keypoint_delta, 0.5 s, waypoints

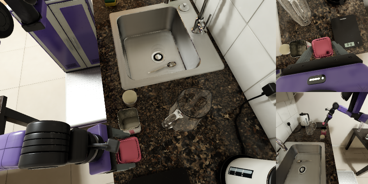R -64 516 37, 45 89 3, 21 -7 -97, 81. Camera 1565, -5 91 42, 100 6 0

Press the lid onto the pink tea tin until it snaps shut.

R497475513498503487494502506
